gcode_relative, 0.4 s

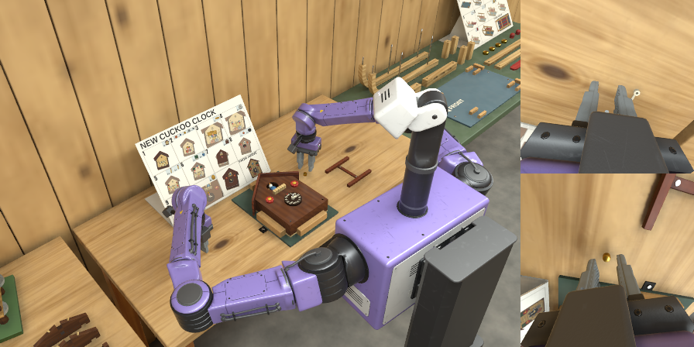R 626 -151 893, 0 0 -100, -86 -50 0, 29. L 489 359 906, -1 0 -100, -29 96 0, 27. Base. Camera -460 726 2031, 65 -41 -64, -57 -82 -5

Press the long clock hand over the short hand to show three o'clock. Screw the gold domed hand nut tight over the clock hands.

T2 G91 G1 X-0.3 Y35.9 Z-9.2 A-0.2 B-0.4 C-3.0 S26.8
